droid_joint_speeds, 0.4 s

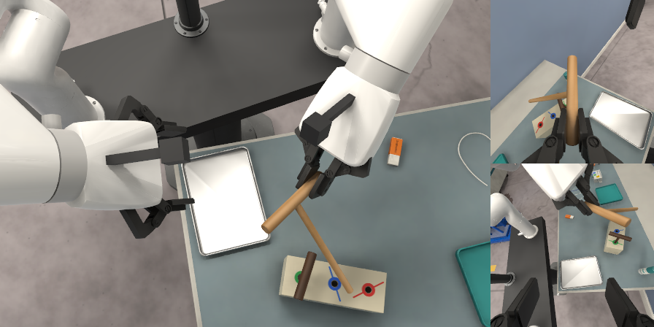R joints 56 -40 -33 130 18 65 -52, 382 -131 1143, 1 67 -74, 96 -22 -18, 87. L joints 45 -29 -8 144 34 15 -62, 451 45 1102, 50 -62 -61, -86 -46 -24, 15. Camera 573 -105 1698, -28 10 -95, 35 94 0

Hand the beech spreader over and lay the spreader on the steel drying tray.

[0.19, 0.01, -0.12, 0.04, 0.13, -0.20, -0.29, 0.53, 0.04, -0.15, 0.02, 0.11, -0.27, 0.03, -0.40, 1.00]
